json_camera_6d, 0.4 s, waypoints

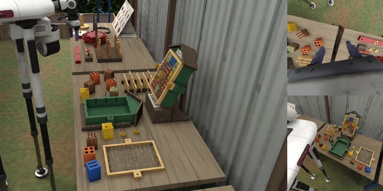R -461 -386 1946, -7 86 51, -62 -43 65, 69. Base. Camera 1730, 6 -86 -51
{"arm": {"position": [-0.461, -0.386, 1.946], "rotation": [-0.781, 0.271, -0.563, -0.621, -0.432, 0.654], "gripper": 0.069}, "base": [0.000, 0.000, 0.000]}

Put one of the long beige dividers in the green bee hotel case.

{"arm": {"position": [-0.332, -0.314, 1.941], "rotation": [-0.509, 0.407, -0.759, -0.859, -0.300, 0.415], "gripper": 0.016}, "base": [0.000, 0.000, 0.000]}
